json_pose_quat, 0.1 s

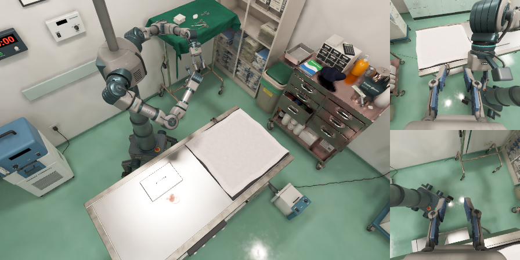R 366 138 253, -30 50 -81, 85 52 0, 40. L 443 180 386, 34 -73 -60, -91 -41 -1, 40. Base. Camera 494 -1014 1453, -3 54 -84, 100 8 2
{"right": {"position": [0.366, 0.138, 0.253], "rotation": [0.265, -0.465, -0.831, -0.151], "gripper": 0.040}, "left": {"position": [0.443, 0.180, 0.386], "rotation": [0.240, 0.750, -0.485, 0.381], "gripper": 0.040}, "base": [0.000, 0.000, 0.000]}

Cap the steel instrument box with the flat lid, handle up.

{"right": {"position": [0.367, 0.140, 0.252], "rotation": [0.265, -0.465, -0.831, -0.150]}, "left": {"position": [0.444, 0.181, 0.385]}, "base": [-0.043, -0.027, -0.048]}
